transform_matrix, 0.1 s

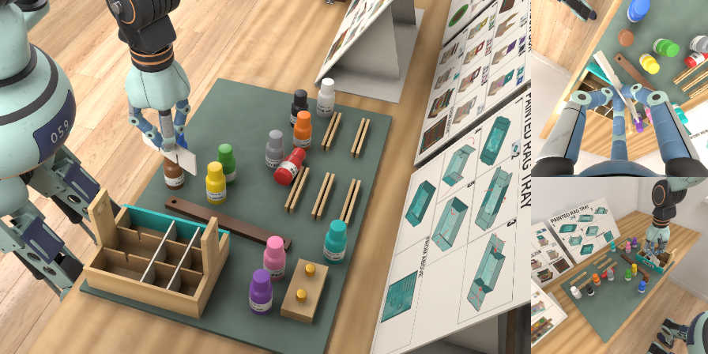R 352 -130 181, 2 -1 -100, 100 8 2, 3, tips 0 -9 146, 9 5 146, -7 3 145. Base. Camera 676 -772 821, -17 68 -72, 97 26 2
matrix: -0.083 0.996 0.020 0.352 0.996 0.084 -0.009 -0.130 -0.010 0.019 -1.000 0.181; gripper: 0.003; thumb: 0.000 -0.009 0.146; index: 0.009 0.005 0.146; middle: -0.007 0.003 0.145
base: 0.000 0.000 0.000

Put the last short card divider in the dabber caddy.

matrix: 0.195 0.980 0.031 0.346 0.981 -0.194 -0.024 -0.161 -0.018 0.035 -0.999 0.181; gripper: 0.000; thumb: 0.000 -0.007 0.144; index: 0.003 0.002 0.143; middle: -0.003 0.002 0.143
